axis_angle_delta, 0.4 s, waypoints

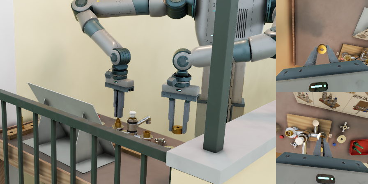R 298 -443 115, 0 0 -100, -48 -88 0, 8. L 551 -157 172, 0 0 -100, -18 -98 0, 39. Base. Camera 1998 -38 701, -95 -18 -26, -20 98 4

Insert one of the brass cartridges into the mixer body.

right position: -0.1 0.0 -0.2; rotation: 0.32 -0.95 -0.08 0.2; gripper: 2.3
left position: 0.0 0.0 0.1; gripper: 2.6
base: 0.0 0.0 0.0
